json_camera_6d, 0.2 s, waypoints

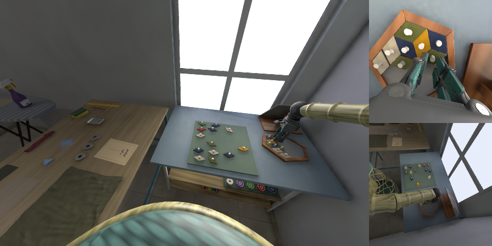R 629 98 830, 0 74 67, 43 -60 67, 23. Camera 670, 0 -75 -67
{"arm": {"position": [0.629, 0.098, 0.830], "rotation": [-0.904, -0.287, 0.317, 0.428, -0.604, 0.673], "gripper": 0.023}}

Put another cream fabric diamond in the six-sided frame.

{"arm": {"position": [0.628, 0.088, 0.821], "rotation": [-0.908, -0.281, 0.312, 0.420, -0.607, 0.675], "gripper": 0.023}}
